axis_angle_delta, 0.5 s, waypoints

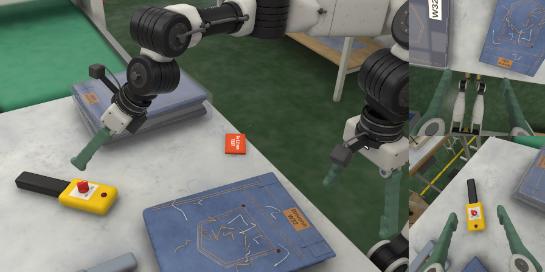R 872 -405 147, 45 -41 -79, -72 -69 -5, 101. L 513 9 172, -1 0 -100, 0 -100 0, 124. Camera 1006 360 726, -38 -71 -60, -88 47 0

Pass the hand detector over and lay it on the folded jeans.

right position: 0.0 0.0 -4.8; rotation: -0.49 -0.86 0.12 0.1
left position: 0.1 -0.1 -4.9
